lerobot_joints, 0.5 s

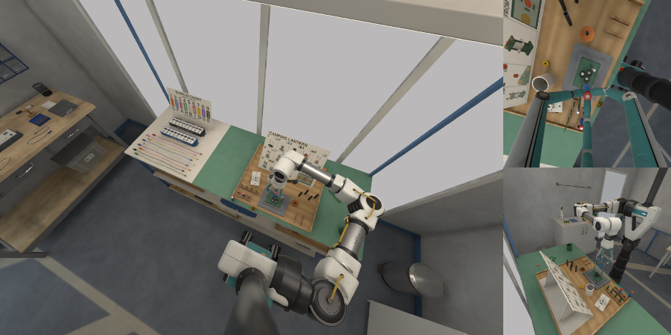R joints 82 21 -86 103 -97 93 91, 407 42 190, -1 0 -100, -99 17 1, 13, tips 0 -12 199, 12 7 200, -11 7 199. Torso joints 489. Base. Camera 37 21 1135, 43 20 -88, 42 -91 0
{"j1.pos": 82.0, "j2.pos": 21.3, "j3.pos": -85.9, "j4.pos": 103.4, "j5.pos": -96.9, "j6.pos": 93.0, "j7.pos": 91.5, "grip.pos": 7, "thumb_x.pos": 0.0, "thumb_y.pos": -12.0, "thumb_z.pos": 199.1, "index_x.pos": 11.7, "index_y.pos": 7.0, "index_z.pos": 199.5, "middle_x.pos": -10.7, "middle_y.pos": 6.6, "middle_z.pos": 199.1, "t1.pos": 488.5, "forward.pos": 0.0, "left.pos": 0.0, "turn_left.pos": 0.0}

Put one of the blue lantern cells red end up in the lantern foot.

{"j1.pos": 77.0, "j2.pos": 21.4, "j3.pos": -89.5, "j4.pos": 102.0, "j5.pos": -102.8, "j6.pos": 88.4, "j7.pos": 90.6, "grip.pos": 0, "thumb_x.pos": 0.0, "thumb_y.pos": -1.4, "thumb_z.pos": 195.4, "index_x.pos": -2.3, "index_y.pos": -2.1, "index_z.pos": 193.6, "middle_x.pos": 2.3, "middle_y.pos": -1.2, "middle_z.pos": 193.4, "t1.pos": 488.6, "forward.pos": 0.0, "left.pos": 0.0, "turn_left.pos": 0.0}
